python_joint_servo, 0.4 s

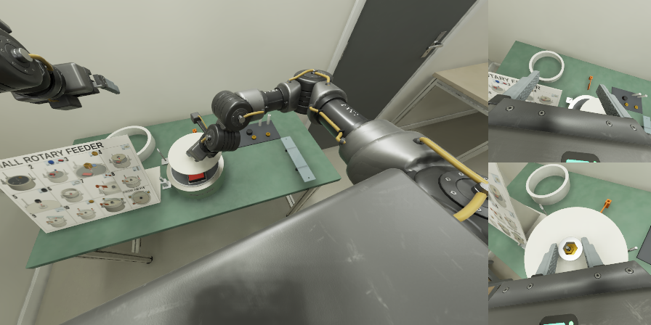R joints 78 21 -88 119 -64 -49 -42, 535 -10 1001, 59 41 -70, 56 -83 -1, 44. L joints 138 24 -124 119 -57 -16 -2, 604 180 1234, 74 -4 -67, -5 -100 0, 110. Torso joints 790. Base. Camera 115 -28 1473, 51 -22 -83, -40 -92 0
right.servo_j([1.368, 0.361, -1.528, 2.069, -1.124, -0.860, -0.729])
right.gripper.move(0.044)
left.servo_j([2.403, 0.415, -2.167, 2.084, -0.999, -0.283, -0.027])
left.gripper.move(0.110)
torso.move(0.790)
base.move(0.000, 0.000, 0.000)

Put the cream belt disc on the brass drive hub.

right.servo_j([1.271, 0.327, -1.567, 1.958, -0.947, -0.924, -0.920])
right.gripper.move(0.035)
left.servo_j([2.404, 0.415, -2.166, 2.086, -1.000, -0.283, -0.025])
